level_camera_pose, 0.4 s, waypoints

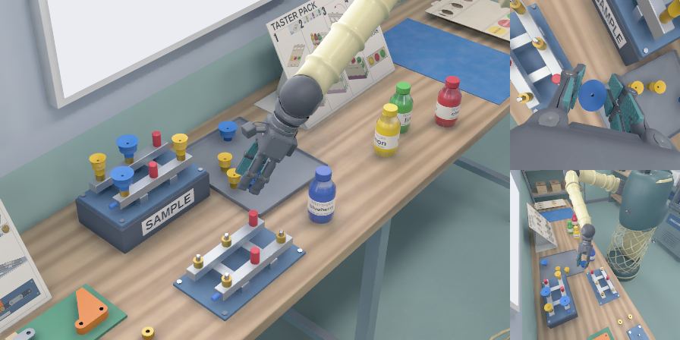R -9 1069 1351, -46 89 -3, -8 0 100, 42. Camera 1996, 0 61 79, 100 0 0
R498767588454589497492500600042

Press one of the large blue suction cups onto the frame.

R487761562455589492482500598041
